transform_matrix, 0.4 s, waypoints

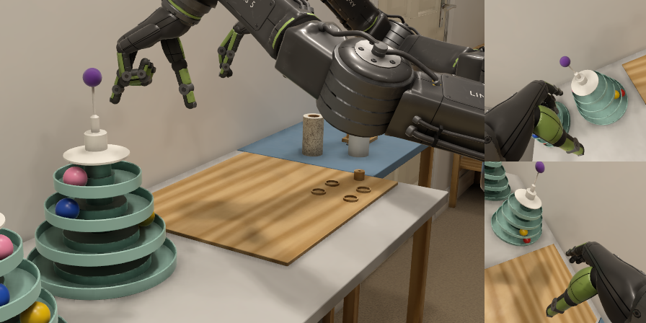R 477 -318 294, 0 0 -100, 100 0 0, 96, tips 15 -12 123, 20 106 124, 4 95 125, -13 102 122, -28 103 103. L 623 -21 308, -1 0 -100, -97 25 1, 72, tips 15 12 123, 15 -106 124, 6 -44 75, -10 -40 66, -21 -39 59. Base. Camera 462 1010 543, 3 -95 -30, -100 -3 1
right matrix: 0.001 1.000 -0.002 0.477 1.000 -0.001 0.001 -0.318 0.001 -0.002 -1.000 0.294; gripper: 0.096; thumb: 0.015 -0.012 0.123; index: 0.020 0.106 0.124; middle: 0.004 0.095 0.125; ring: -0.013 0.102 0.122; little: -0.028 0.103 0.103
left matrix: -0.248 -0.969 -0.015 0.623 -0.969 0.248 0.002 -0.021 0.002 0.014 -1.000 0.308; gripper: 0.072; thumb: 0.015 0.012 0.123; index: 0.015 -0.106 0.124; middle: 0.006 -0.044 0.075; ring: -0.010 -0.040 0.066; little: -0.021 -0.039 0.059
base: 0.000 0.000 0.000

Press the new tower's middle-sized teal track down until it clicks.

right matrix: 0.001 1.000 -0.001 0.477 1.000 -0.001 0.001 -0.318 0.001 -0.001 -1.000 0.294; gripper: 0.072; index: 0.015 0.106 0.124; middle: 0.006 0.044 0.078; ring: -0.010 0.040 0.069; little: -0.022 0.039 0.061
left index: 0.016 -0.106 0.124
